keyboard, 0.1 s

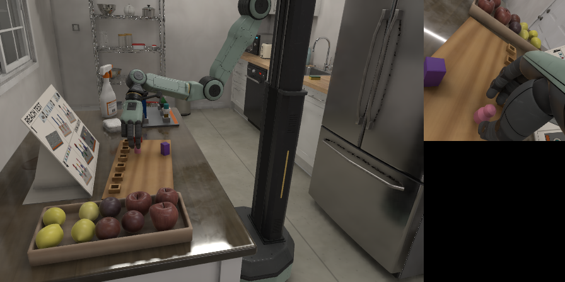R -278 492 1130, 0 100 -7, 3 -7 -100, 40, tips 20 25 149, 31 84 150, 8 85 150, -13 49 80. Base. Camera 1462, 2 39 92, 100 -4 0

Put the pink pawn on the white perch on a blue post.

> f7 x8 thumb 0 1 0 index 0 -2 0 middle 0 -2 0
